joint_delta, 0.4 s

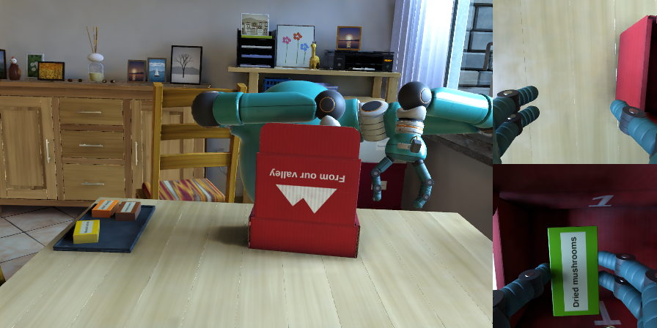R joints 128 28 -72 82 -96 94 -11, 536 86 77, 20 -1 -98, 4 -100 1, 43, tips 0 -30 145, 12 29 146, -12 29 146. L joints 101 91 -49 122 -85 86 -30, 497 257 106, 26 -9 -96, 2 -99 10, 74, tips 0 46 145, 12 -45 146, -12 -45 146. Torso joints 311. Base. Camera 1553 61 422, -96 -14 -24, -15 99 3

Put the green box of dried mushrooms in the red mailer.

R459493475505463459504485t500509498i500493499m500492498 Lt500500500i500500500m500500500 B500500500
